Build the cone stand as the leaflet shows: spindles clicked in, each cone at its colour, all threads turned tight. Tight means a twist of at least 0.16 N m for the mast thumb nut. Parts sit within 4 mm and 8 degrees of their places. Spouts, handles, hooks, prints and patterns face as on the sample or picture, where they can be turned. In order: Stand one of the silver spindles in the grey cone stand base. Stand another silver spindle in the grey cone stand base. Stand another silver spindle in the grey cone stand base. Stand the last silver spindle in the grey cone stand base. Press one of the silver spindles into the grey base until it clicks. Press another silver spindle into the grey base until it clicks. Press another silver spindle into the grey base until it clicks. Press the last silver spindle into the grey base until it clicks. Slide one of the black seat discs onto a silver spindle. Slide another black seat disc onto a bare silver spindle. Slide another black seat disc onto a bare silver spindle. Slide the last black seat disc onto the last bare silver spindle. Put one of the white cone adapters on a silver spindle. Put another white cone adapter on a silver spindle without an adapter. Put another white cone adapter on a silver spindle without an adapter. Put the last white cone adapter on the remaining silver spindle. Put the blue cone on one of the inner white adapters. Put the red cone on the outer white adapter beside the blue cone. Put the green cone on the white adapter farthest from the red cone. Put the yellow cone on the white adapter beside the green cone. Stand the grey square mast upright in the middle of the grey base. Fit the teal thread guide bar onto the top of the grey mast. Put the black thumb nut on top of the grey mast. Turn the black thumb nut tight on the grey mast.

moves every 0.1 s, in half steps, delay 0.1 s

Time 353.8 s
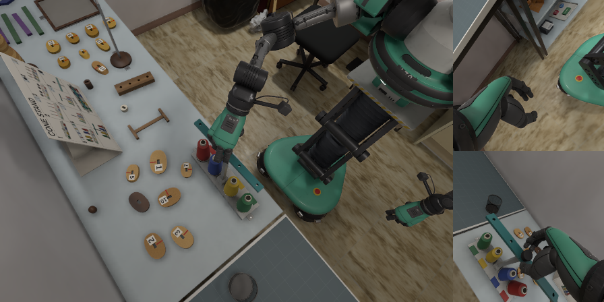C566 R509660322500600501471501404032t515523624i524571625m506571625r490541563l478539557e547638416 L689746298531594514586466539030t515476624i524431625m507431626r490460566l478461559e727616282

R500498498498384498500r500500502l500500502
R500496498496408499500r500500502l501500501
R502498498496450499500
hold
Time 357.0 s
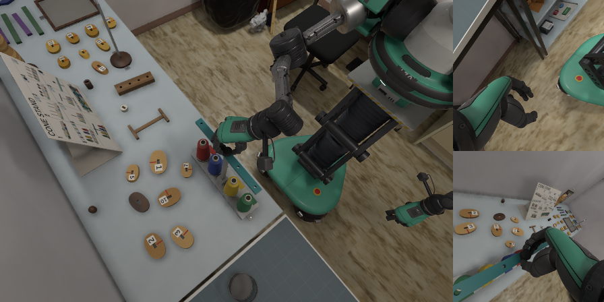C566 R509660322500600500403500523018t515530624i524564626m506562624r490543556l478541551e553637396 L689746298531594514586466538030t515476624i524431625m507431626r490460566l478461559e726616282

hold
hold
R502498500500494500500t502507498i499494498
R500498500500486500500t501502500i500498500m500499500
R500500500500472500500t500499500i500501500m500501500
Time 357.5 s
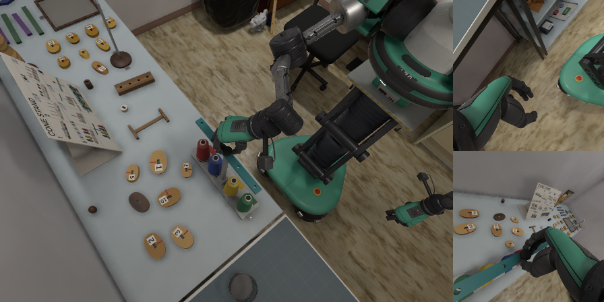C566 R509660322500600500402500520018t515530624i524565626m506562624r490543556l478541551e553638397 L689746298531594514586466538030t515476624i524431625m507431626r490460566l478461559e726616282

R500500500500456500500t500499500i500501500m500502500
R500500500500428498500t500498500i500502500m500503500e480510564
R498500500500402498500t500498500i500502500m500503500
R498500502498388498500t500495500i500505500m500505500r500499501l500499501
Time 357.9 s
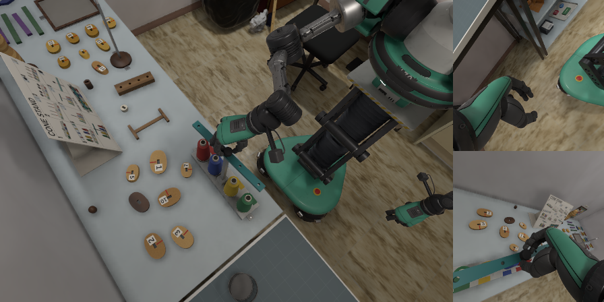C566 R509660322500600501402500482023t515528624i524567626m506565625r490543556l478541551e549639408 L689746298531594514586466538030t515476624i524431625m507431626r490460566l478461559e726616282

R500500500498384498500t500496500m500505500r500500503l501498503
R500500500498384498500r500498506l500498505
R500500498498384498500i499500500r500499503
R498498498498384498500m501501501r500498506
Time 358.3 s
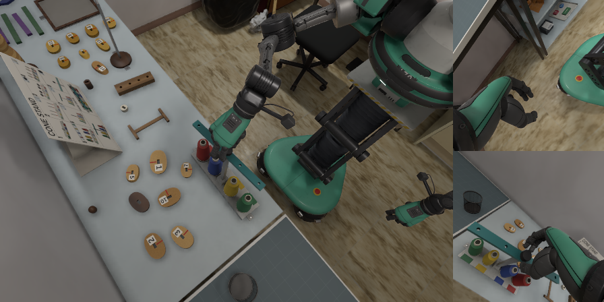C566 R509660322500600501444501417032t515524624i524571626m506570625r490542560l478539555e547640418 L689746298531594514586466538030t515476624i524431625m507431626r490460566l478461559e726616282

R498498498498384498500r500499505l501500502
R500498500498384498500
R500498498498392498500l501500502
R502496498496430499500l500500502
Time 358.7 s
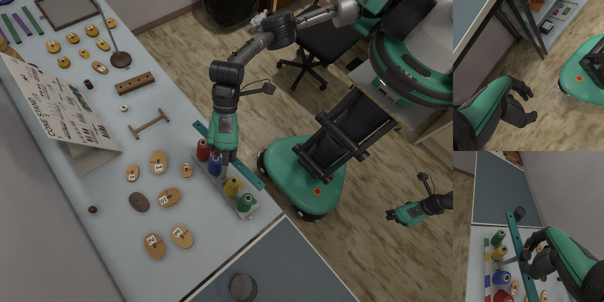C566 R509660322500600501521501402032t515523624i523570626m507571626r490540565l479539557e547633408 L689746298531594514586466538030t515476624i524431625m507431626r490460566l478461559e726616282

R502498500498470500500
hold
Rl500500501
hold
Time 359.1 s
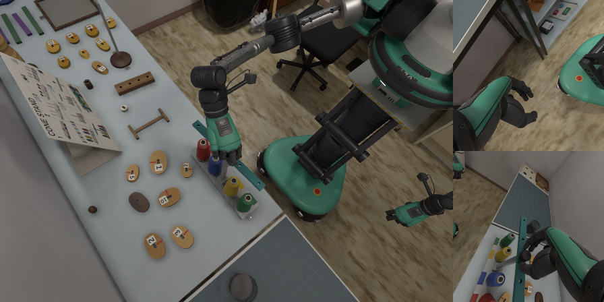C566 R509659322500600500541500409032t515523624i523570626m507571626r490540566l478539559e547631405 L689746298531594514586466538030t515476624i524431625m507431626r490460566l478461559e726616282

hold
hold
R500502498
R498502500
hold
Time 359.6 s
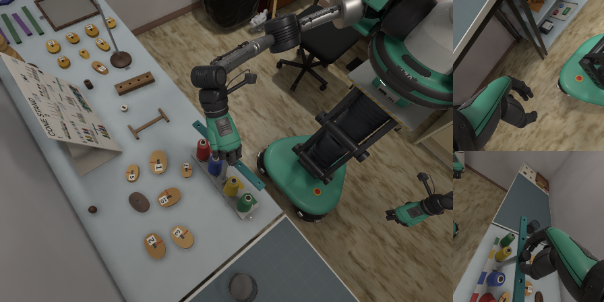C566 R509660322500600500541500409032t515523624i523570626m507571626r490540566l478539560e547631404 L689746298531594514586466538030t515476624i524431625m507431626r490460566l478461559e726616282

hold
hold
R500500500500506500500t500503500i500495500m500496500
R502500500500514500500t500505500i500493500m500494500
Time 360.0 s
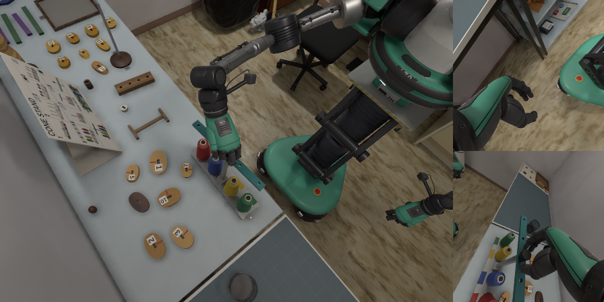C566 R508660322500600500540500408031t515524624i523569626m507570626r490540566l478539560e547631405 L689746298531594514586466538030t515476624i524431625m507431626r490460566l478461559e726616282

R502500502500524500500
R500498502500538500500t500504500m500495499
R500500502502568500500t500501500i500497499m500499499e495526557
R500500502502598500500t502513496i499491497m499494497r500500499l501500499
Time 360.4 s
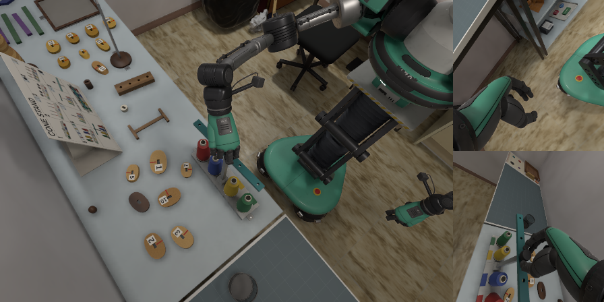C566 R509660322500600501513501401022t514527625i524564626m507564625r490540566l478539560e546635412 L689746298531594514586466538030t515476624i524431625m507431626r490460566l478461559e726616282

R502500502500614500500t503525491i498486495m499489495r500500497l501500497
R502500502498618500500t504528489i498485495m499488495
R502500500500618500500t504526491i498484495m500488496r500500497
R500498500500618500500t504524491i497485495m500489496r500500497l501501497
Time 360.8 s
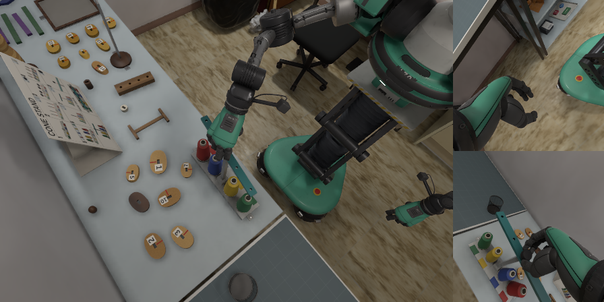C566 R509660323500600500438500421017t514530624i525563625m506562624r490540563l479539557e546639419 L689746298531594514586466538030t515476624i524431625m507431626r490460566l478461559e726616282

R502498498500618502500t504522492i497486495m500490496
R502498498502618502500t504518494i497489496m499493497r500500497
R502498500502618500500t504514496i498491497m499495498r500501497l500500498
R502498500502610500500t504511497i498493498m500496499l500500498
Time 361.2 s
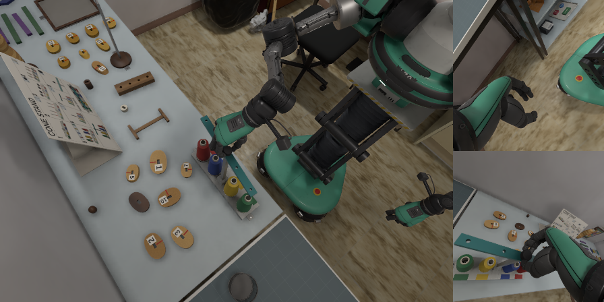C566 R509660322500600499400500491017t514529624i524562625m506562624r490540560l479540554e550639405 L689746298531594514586466538030t515476624i524431625m507431626r490460566l478461559e726616282

R502498502502572502500t503510498i499493498m500497499r500501497l500500498
R502498502504532499500t503509498i499494498l500501498
Rt502509498m500497499
Rt502508498r499501499
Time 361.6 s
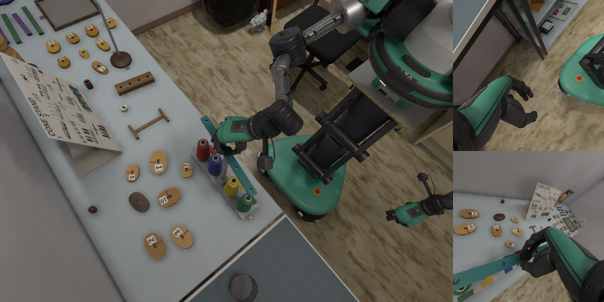C566 R509660322500600500403500523019t515529624i524563626m506562625r490541557l479541551e553637396 L689746298531594514586466538030t515476624i524431625m507431626r490460566l478461559e726616282

Rm500498499l500501499
Rr500501499
Rt502510498m500497499r500501499
R502498500t502509498
Rt502508498m500498499
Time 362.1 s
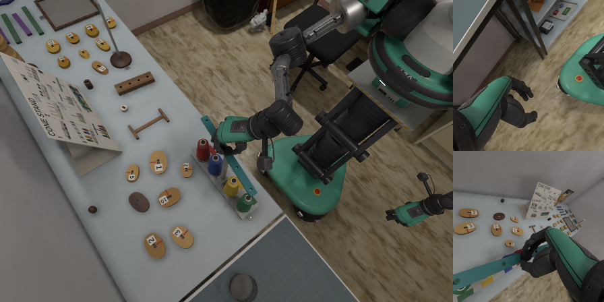C566 R509660322500600500403500523019t515529624i524563625m506562625r490543556l478542550e553637396 L689746298531594514586466538030t515476624i524431625m507431626r490460566l478461559e726616282

hold
Ri499494499
hold
Rt502509498i499494498m500497499
R500498500500496500500t501504499i499497499m500498499
R500498500500492500500t500499500i500500499m500499500
R500498500500480500500i500501500m500501500
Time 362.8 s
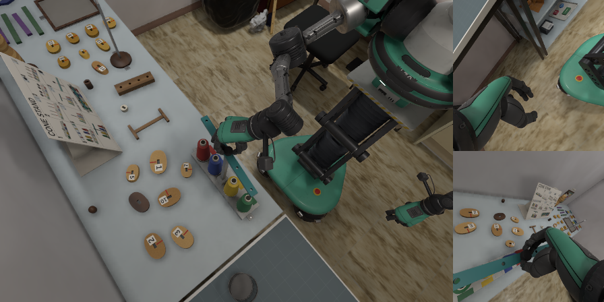C566 R509660322500600500402500520020t515528624i524563626m506562625r490543556l478542550e552637396 L689746298531594514586466538030t515476624i524431625m507431626r490460566l478461559e726616282

R500498500498464500500t500499500i500502500m500502500
R498500500498440500500t500498500i500502500m500503500e482508555
R498500502500414500500t500497500i500503500m500503500
R498500502500394498500t500496500i500506500m500505500r500500503l500499503
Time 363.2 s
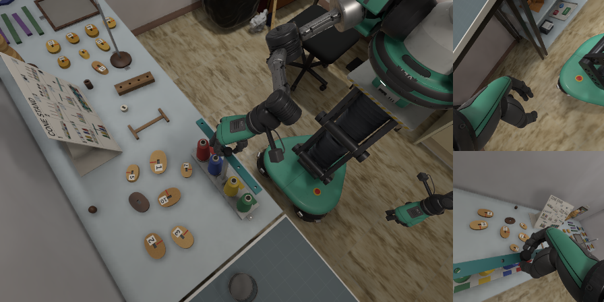C566 R509660322500600500402500482025t515525624i524566626m506565625r490543556l478542550e549638406 L689746298531594514586466538030t515476624i524431625m507431626r490460566l478461559e727616282

R500502502500386498500t500498500m500505500r500499503
R500500500498384498500i500503500r500498507l501498506
R500498498498384498500r500499504l500499503
R498498498498384498500
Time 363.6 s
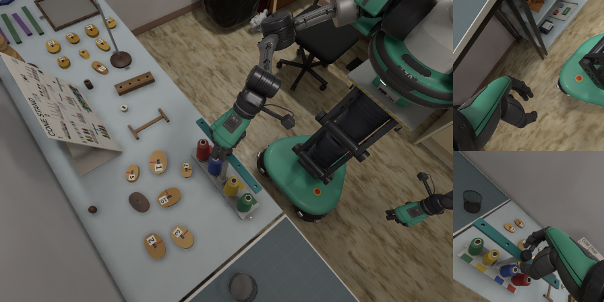C566 R509660322500600501444501417032t515523624i524571626m506570625r490541562l478540556e547639418 L689746298531594514586466538030t515476624i524431625m507431626r490460566l478461559e727616282

R498498498498384498500r500500502l500500502
R500498498497384497500
R500498498497384497500r500500502
R502496498496408499500r500500502l501500502
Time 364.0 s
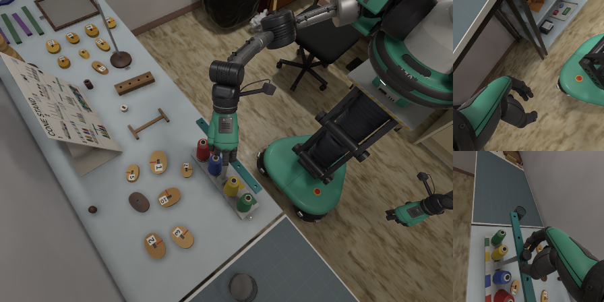C566 R509660322500600501521501402032t515523624i524571626m506570625r490541564l478540558e546634410 L689746298531594514586466539030t515476624i524431625m507431626r490460566l478461559e727616282

R502498500496450501500r500500502
hold
Rr500499501l500499501
hold
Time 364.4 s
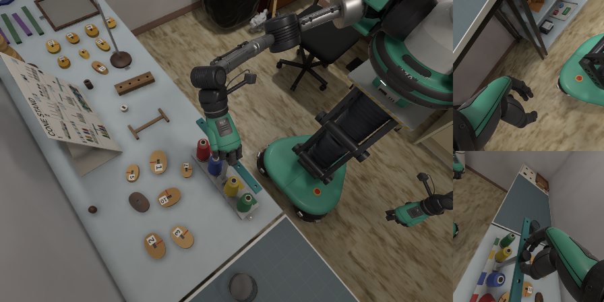C566 R509660322500600499542499409032t515523624i524571626m506570625r490541566l479539559e547630405 L689746298531594514586466538030t515476624i524431625m507431626r490460566l478461559e727616282

R500500500
hold
R500500498
hold
R498500500
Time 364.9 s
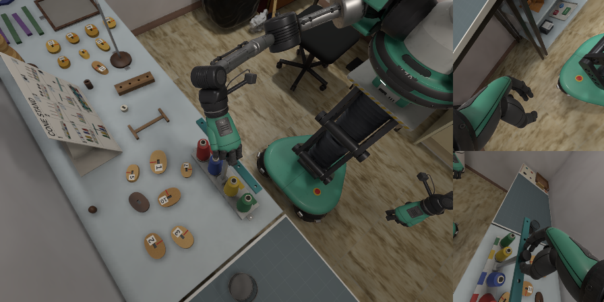C566 R509660322500600499541499409032t515523624i524571626m506570625r490540566l478539560e547630405 L689746298531594514586466538030t515476624i524431625m507431626r490460566l478461559e727616282

hold
R500500500
hold
R500500500502502500500t500503500i499496500m500498501
R500500500502506500500t500505500i499494500m500496501
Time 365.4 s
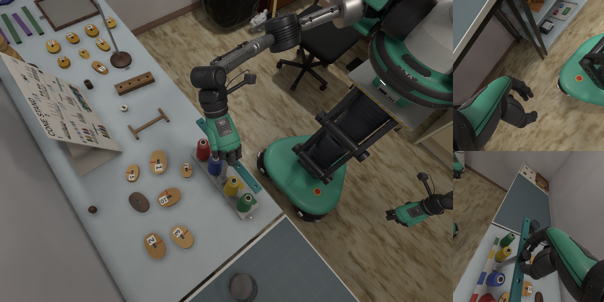C566 R509660322500600499541500409032t515523624i524571626m506570625r490540566l478539560e547630405 L689746298531594514586466538030t515476624i524431625m507431626r490460566l478461559e727616282

R502498502500512500500i500494500m500496500
R502500502500524500500t500504500i500495500m500494500
R500500502500540500500t501506499i500495499m500496499
R498500502500570500500t502521493i498489496m500490496r500501498l501501498e493526559
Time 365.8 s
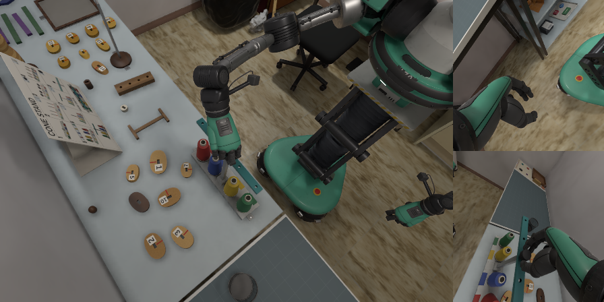C566 R509660322500600500530500405022t514528624i524565626m506565625r490540566l478539560e547633409 L689746298531594514586466538030t515476624i524431625m507431626r490460566l478461559e727616282

R498500502500596502500t503524491i498488495m499490495r500500497
R502500502500612500500t503520493i498490496m499493496l501501497
R504500499500618500500t504521493i498487496m499491496r500500497
R502500500500618500500t504523492i498485496m500490496r500500497l500500498
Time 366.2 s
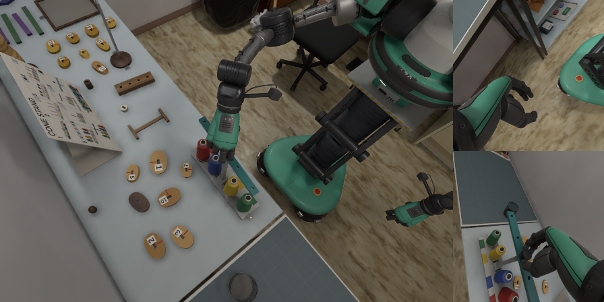C566 R509660322500600500465500406017t514531623i524564625m505563624r490540563l479540557e546638419 L689746298531594514586466538030t515476624i524431625m507431626r490460566l478461559e726616282

R502498498500618500500t504525491i498484495m500489496r500500497l500500498
R500498498500618500500r500500497l500500498
R500500498502618502500t504522492i497487495m500491496l500501498
R500498500502618502500t504519494i497489497m500493497r500501497l500501498
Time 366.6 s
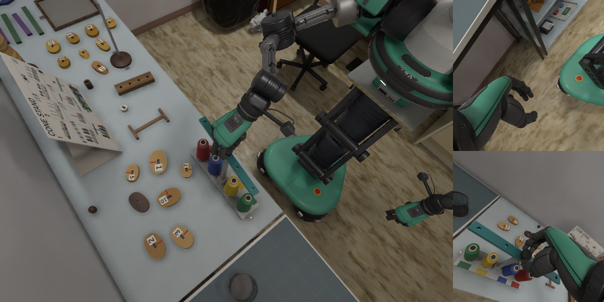C566 R509660322500600499408500461017t514531624i525563625m506562624r490540560l479540555e548638410 L689746298531594514586466538030t515476624i524431625m507431626r490460566l478461559e726616282

R502498500502612500500t504516495i498491497m500494498l500501498
R502498502502574500500t504514496m500495498l500501498
Rt503512497i499492498r499501498l500501498
R500498502502506500500t502509498i499493498m500497499
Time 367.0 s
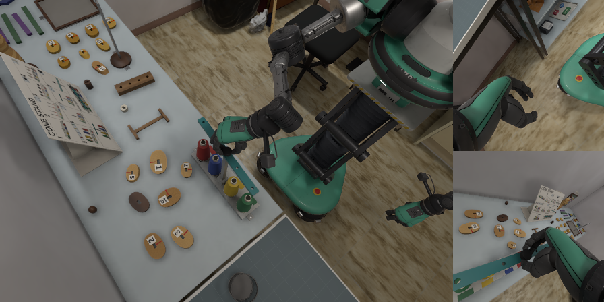C566 R509660322499600499402500522018t515530624i524564625m506562625r490541557l478541552e552636397 L689746298531594514586466538030t515476624i524431625m507431626r490460566l478461559e726616282

R502498502t502507498i499494498m500498499
Rr500502499
R502500500502496500500t501504499i499497499m500499500r500501500
R500500500502492500500t500501500i500500501m500499500r500499500
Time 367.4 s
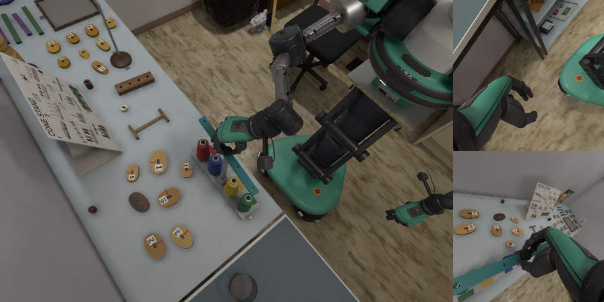C566 R509660322500600500403500523019t515529624i524563625m506562624r490543556l478542551e552636397 L689746298531594514586466538030t515476624i524431625m507431626r490460566l478461559e726616282

R498500500500480500500t500499500i500501500m500501500
R498500500500466500500t500499500i500501500m500502500r500499500
R498500500500440498500t500498500i500502500m500503500e480506554
R500500500500412498500t500498500i500503500m500503500
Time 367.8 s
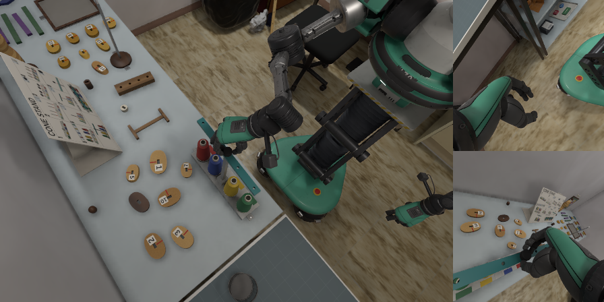C566 R509660322500600500400500505022t515527624i524565626m506564625r490541556l478542551e550637402 L689746298531594514586466538030t515476624i524431625m507431626r490460566l478461559e726616282

R498500502500394498500t500495500i500505500m500505500r500499502l500499503
R500500500498386498500t500496500r500499506
R500498500498384498500t500498500r500499505l501498506
R500498500498384498500m500502500
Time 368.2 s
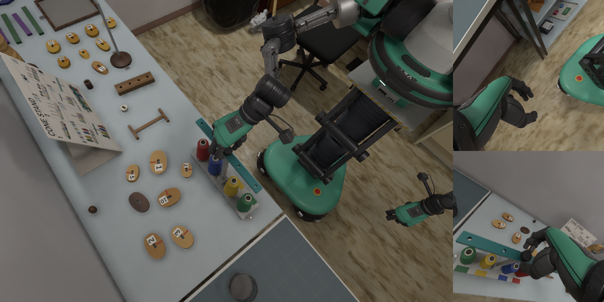C566 R509660322500600501422501437031t515523624i524570626m506569625r490540560l478541554e547639417 L689746298531594514586466538030t515476624i524431625m507431626r490460566l478461559e726616282

R498498500498384498500r500501504l500500503
R498498498498384498500l500500502
R498498498496384499500r500501503l500500502
R500498498497384497500r500500502l501499502
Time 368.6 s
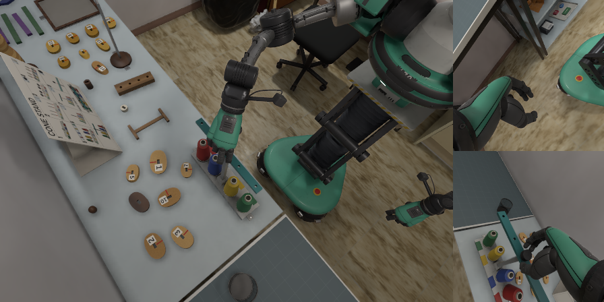C566 R509660322499600501491501400032t515523624i524570626m506570625r490541564l478540558e546636414 L689746298531594514586466538030t515476624i524431625m507431626r490460566l478461559e726616282

R500498498498408498500
R502496498498450500500r500499501
hold
hold
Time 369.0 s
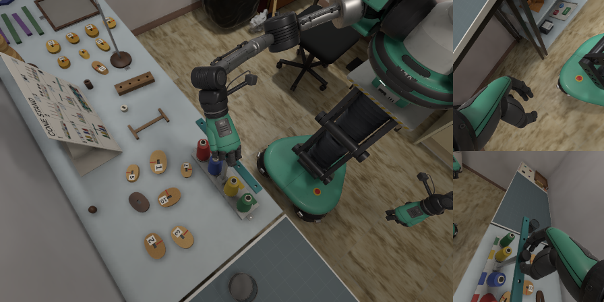C566 R509660321500600500541500409032t515523624i524570626m506571625r490540566l479539560e547630405 L689746298531594514586466538030t515476624i524431625m507431626r490460566l478461559e726616282

hold
hold
hold
R500500500500506500500t500505500i499493499m500496500
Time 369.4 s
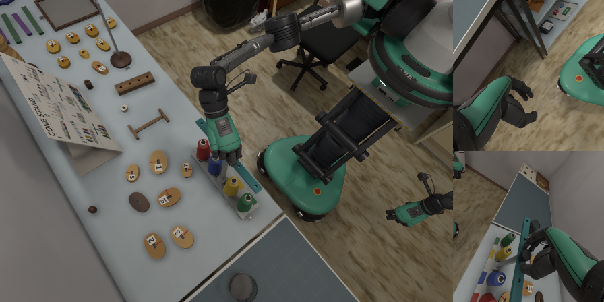C566 R509660322500600500541500409032t515523624i524570626m506571625r490540566l479539560e547630405 L689746298531594514586466538030t515476624i524431625m507431626r490460566l478461559e726616282

R500500502500514500500
R500500502500524500500m500496500
R500500502500538500500t500504500i500497500m500496500e495516540
R500500500500570500500t501500500i500501500m500501500
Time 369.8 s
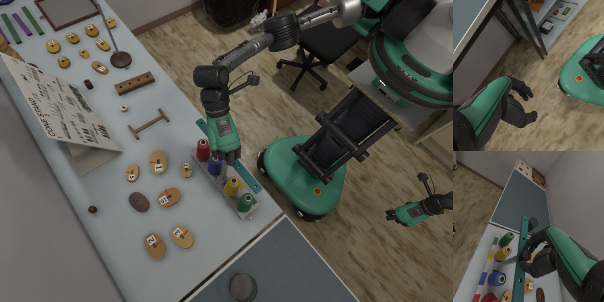C566 R509660322500600500530500405023t514527624i524565625m506566625r490540566l479539560e546633409 L689746298531594514586466538030t515476624i524431625m507431626r490460566l478461559e726616282

R500502502500598500500t502513496i499495498m500495498r500500498l500500499
R502502502500614500500t503522493i498490497m500492497r500500497l500500497
R502500502500616500500t504527490i498486495m500488495l501500497
R502498498500618500500t505528488i498482494m499489495r500500497
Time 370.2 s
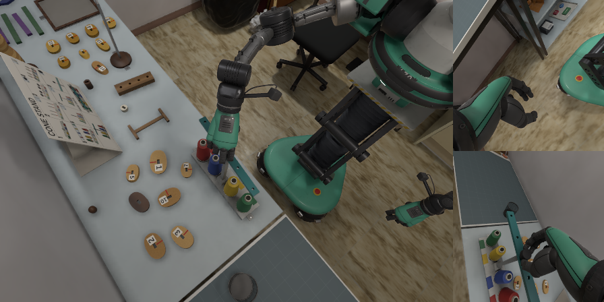C566 R509660322500600500465500406017t514532623i524565625m506563624r490540564l479539558e546637420 L689746298531594514586466539030t515476624i524431625m507431626r490460566l478461559e726616282

R502498498500618500500t505530487i497480493m499488495r500500497l501501497
R502498498502618502500t506532485i496478492m499486494
R500498500502618502500t506529487i496479493m500488495r500500497
R500498500502618502500t506526489i498483495m500490496r500501497l500500498
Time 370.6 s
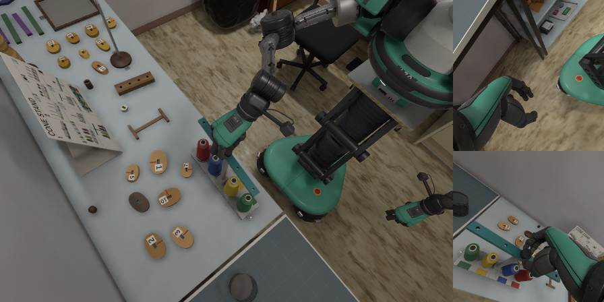C566 R509660322500600500408500461015t513533623i523565625m506561623r490540561l479540555e548638410 L689746298531594514586466538030t515476624i524431625m507431626r490460566l478461559e726616282

R502498500502612502500t505522492i499485496m500493497l500500498
R504498499502574502500t504518494i498487496m500495498r500501497l500500498
R502498502502532500500t504513496i498489497m500496499l500501498
Rt503508498i498492498m500499500
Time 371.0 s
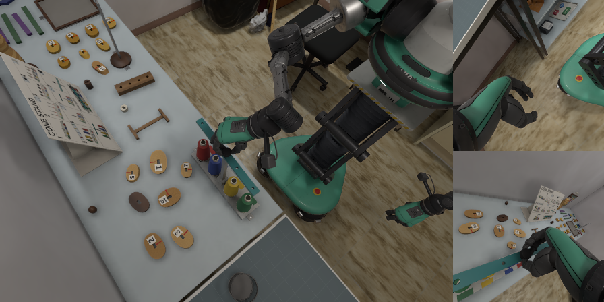C566 R509660322499600499402499522016t514532623i524565626m506562624r490541557l479540552e552636397 L689746298531594514586466538030t515476624i524431625m507431626r490460566l478461559e726616282

Rt503504499i499494498m500501500r499501499
Rt502504499l500501500
Ri499492498r499502500
R502498498t502509498i498491498m500498500
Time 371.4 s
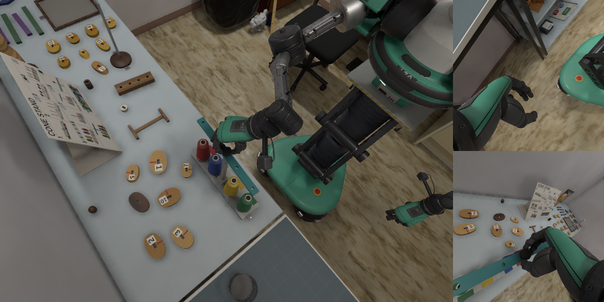C566 R509660322500600500403500523019t515530624i524565625m506563624r490542556l478541551e552636397 L689746298531594514586466538030t515476624i524431625m507431626r490460566l478461559e726616282

Rt502513496i498490497m500496498r500501500
Rt502508498i499493498m500498500
R500498502t503510497i499492497m500499499
Rt503511497i499491497m500498499
Rt503512497
Ri498490497
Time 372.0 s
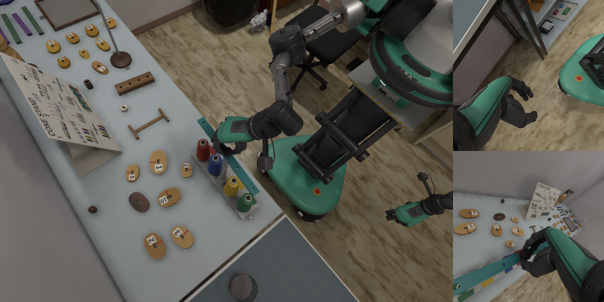C566 R509660322500600500403500523017t515530624i524564625m506561624r490543556l478542551e552636397 L689746298531594514586466538030t515476624i524431625m507431626r490460566l478461559e726616282

R500498500500496500500t501506499i499495499m500499500
R500498500500492500500t500499500i499500500m500501500
R500498500500480500500i500501500
R500498500500464500500t500498500i500502500m500502500e487500532
R498500500500440500500t500498500i500502500m500503500
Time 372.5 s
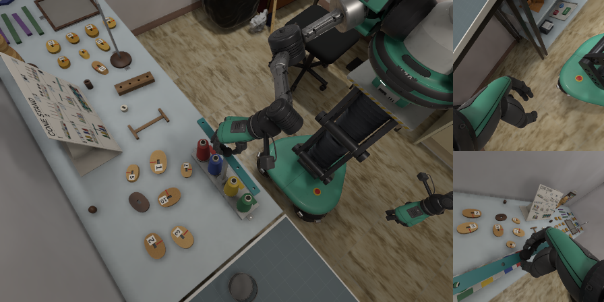C566 R509660322500600500401500513021t515528624i524566626m506563624r490543556l478542551e551636400 L689746298531594514586466538030t515476624i524431625m507431626r490460566l478461559e726616282

R498500500500414498500t500498500i500503500m500503500
R500502502500394498500t500497500i500503500m500504500
R500500502498386498500t500497500m500504501r500499502l500499501
R500500500498384498500r500500503l500500503e486498565
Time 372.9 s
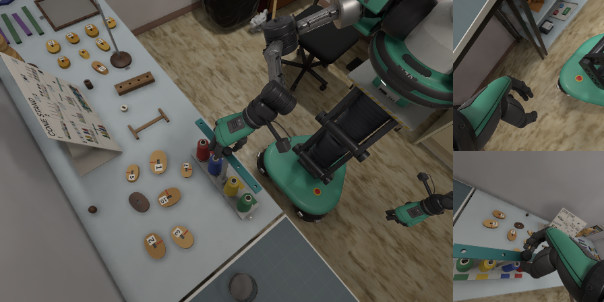C566 R509660322500600501411500454027t515526624i524569626m506567624r490543557l478542551e547638415 L689746298531594514586466539030t515476624i524431625m507431626r490460566l478461559e727616282

R500500500498384498500i500501500m500502501r500499504l501498505
R498498498498384498500t501499500m500502501l500499503
R498498498498384498500r500497504
R498496498498384498500r500498504l500500502
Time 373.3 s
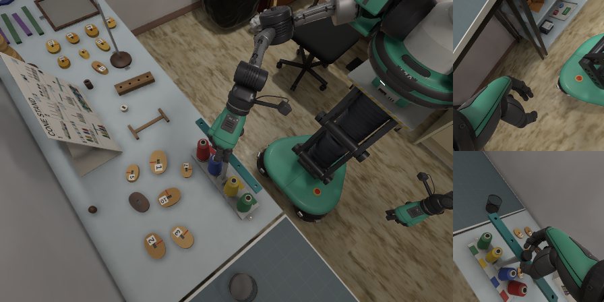C566 R509660322500600501471501404031t515524624i524570626m506570625r490541561l478540556e545636418 L689746298531594514586466538030t515476624i524431625m507431626r490460566l478461559e726616282

R500498498498384498500t500499500
R502498498496408499500r500500502
R504498499498450498500r500500502l500500502
Rr500501502
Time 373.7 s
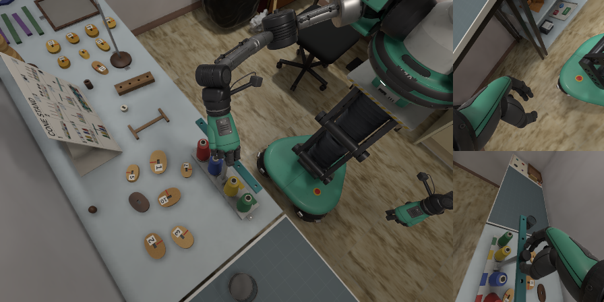C566 R509660322500600499539499408032t515523624i524570626m506570625r490540565l478540557e546630406 L689746298531594514586466538030t515476624i524431625m507431626r490460566l478461559e726616282

hold
R498500502l501499501
Rt500502500i500496500m500497500
R500500498500506500500t500504500i500494500m500495500
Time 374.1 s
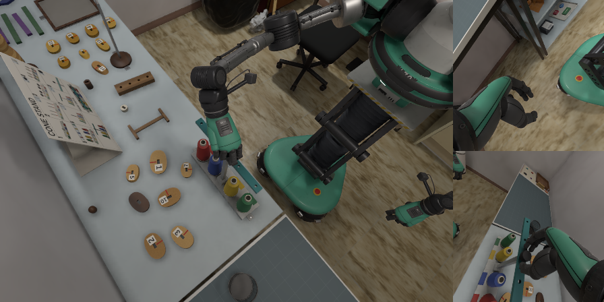C566 R509660322501600500541500409032t515523624i524570626m506570625r490540566l478539559e546629405 L689746298531594514586466538030t515476624i524431625m507431626r490460566l478461559e726616282

R500500498500514500500t500504500i500494500m500495500
R500500502500526502500t500504500i500495500m500495500
R501500504500540502500t500504500
R500500502500568500500t500501500m500499500
